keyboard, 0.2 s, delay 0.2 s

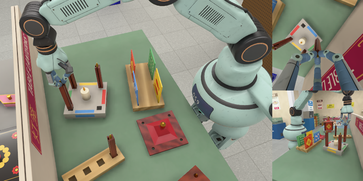R -267 606 526, 0 100 -1, -94 -1 -35, 3, tips 0 -10 145, 9 5 146, -8 4 146. Base. Camera 1630, 0 78 62, 100 -1 0

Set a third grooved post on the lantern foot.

> a1 f1 x3
